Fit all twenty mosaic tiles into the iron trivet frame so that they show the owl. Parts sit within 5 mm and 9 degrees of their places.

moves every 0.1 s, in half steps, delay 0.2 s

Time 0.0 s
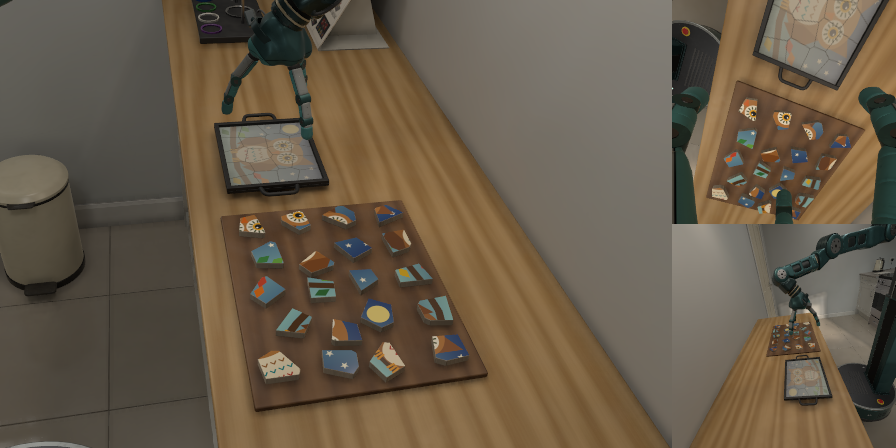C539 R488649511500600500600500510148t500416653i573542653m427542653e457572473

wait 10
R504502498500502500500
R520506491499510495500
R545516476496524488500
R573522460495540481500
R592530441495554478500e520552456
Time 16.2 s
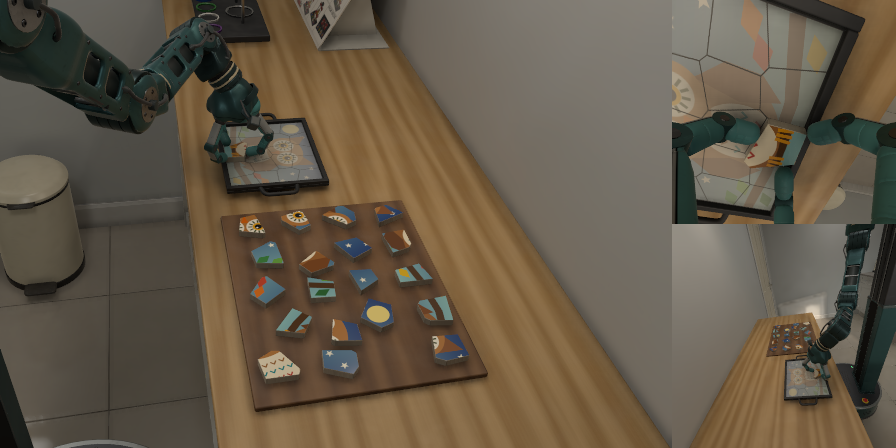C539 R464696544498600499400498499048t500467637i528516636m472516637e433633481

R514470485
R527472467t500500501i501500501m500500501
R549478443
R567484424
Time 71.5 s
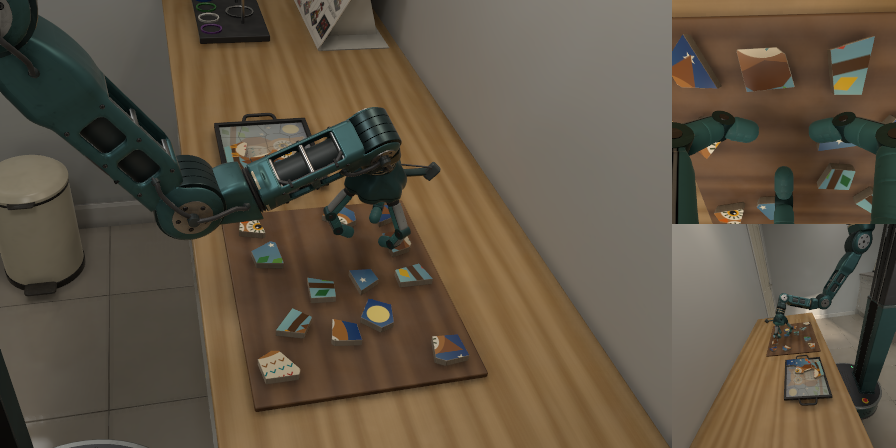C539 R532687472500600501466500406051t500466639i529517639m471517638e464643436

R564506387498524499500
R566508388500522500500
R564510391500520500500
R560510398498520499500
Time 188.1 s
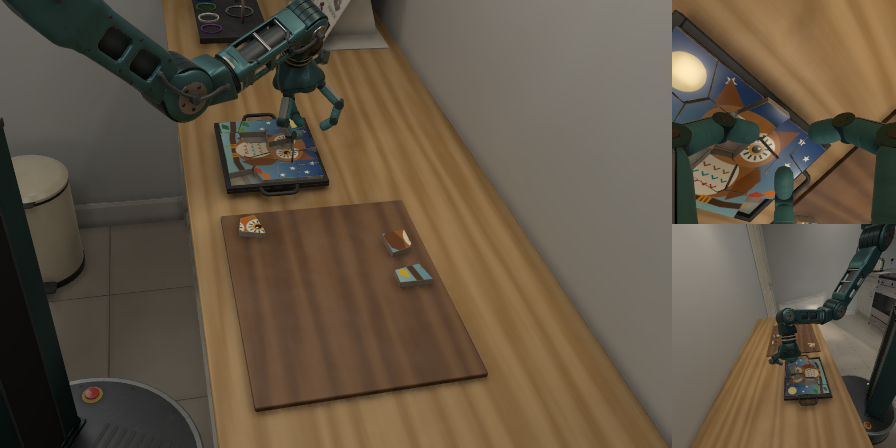C539 R499686551512599492552487416050t500467638i529517638m471517638e454633497

R497516501505496508500
R500512500
R500506500
hold
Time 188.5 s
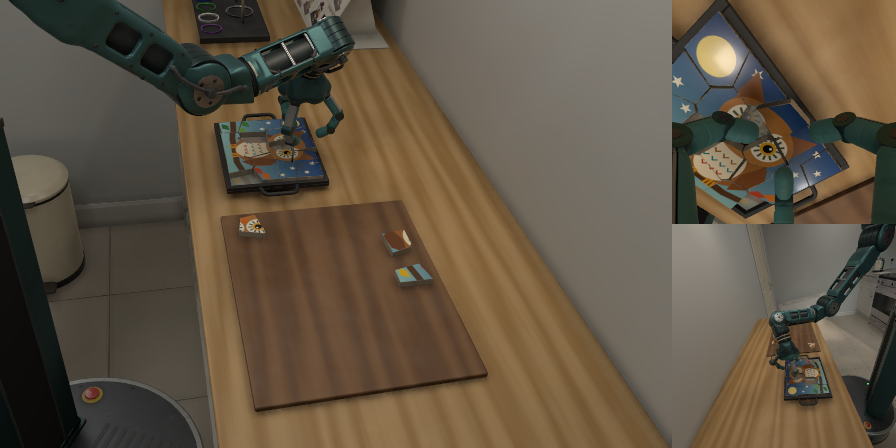C539 R498689552499600500560500420050t500467638i529517638m471517638e457631497

hold
hold
R501512510t500501499i499499499m501500499
R503522518
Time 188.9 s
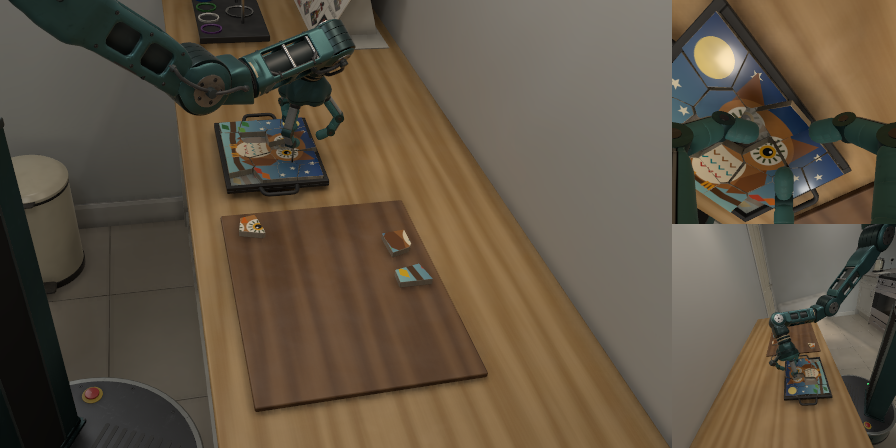C539 R498689552500600500560500420050t500467638i529517638m471517638e457631497

R504524516
R503520507i500500499
R500514500
R498508499
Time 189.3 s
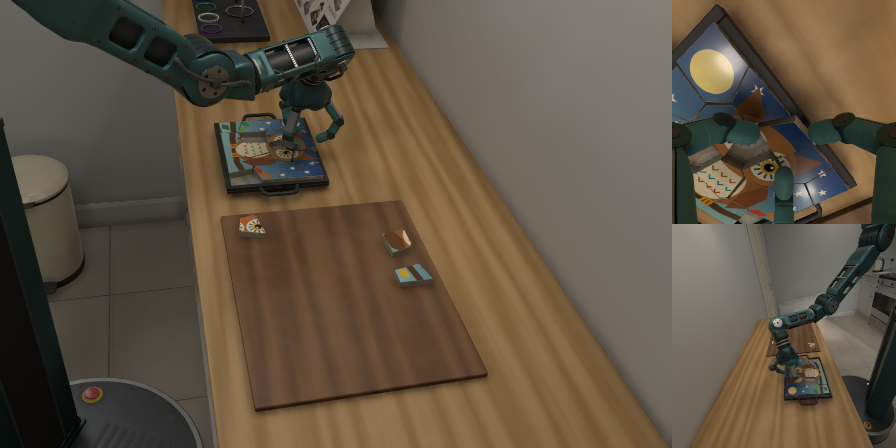C539 R498694554499600500560500420048t500468637i528516637m472516637e458629499

R494504499
R491500499
R491500499
R492500498
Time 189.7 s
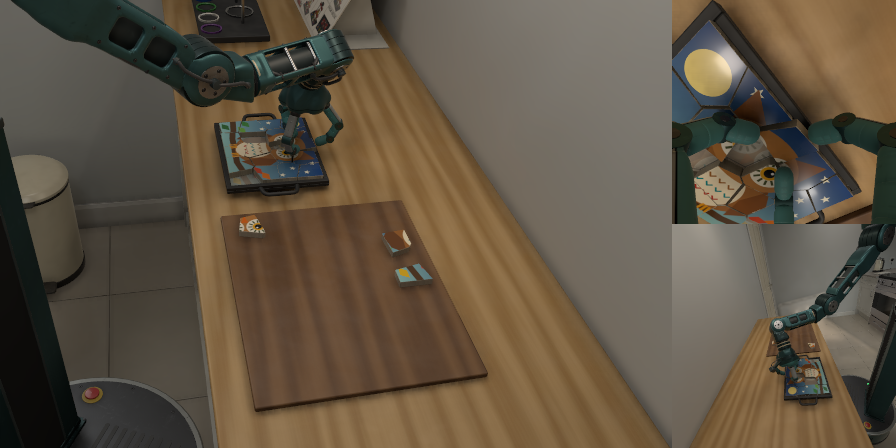C539 R497695554500600500560500420048t500468637i528516637m472516637e457630499

R492500498
R494500499
R496498500
R496500500
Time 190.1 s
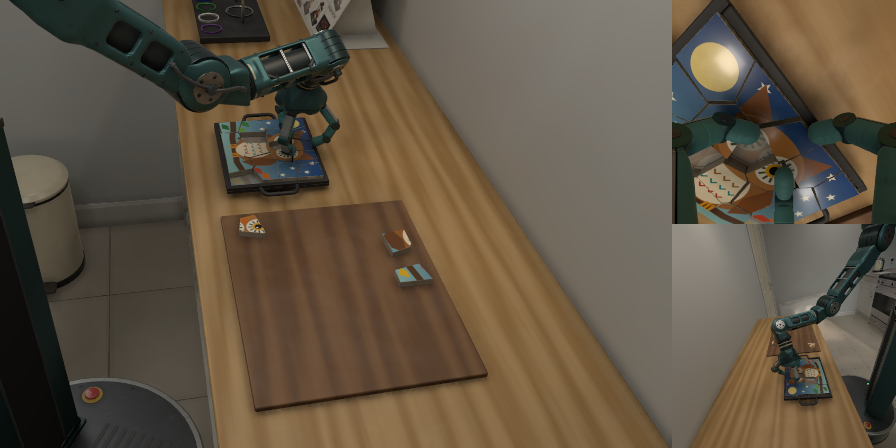C539 R496695554500600500560500420048t500468637i528516637m472516637e456631498

hold
hold
R503496499
R504490500
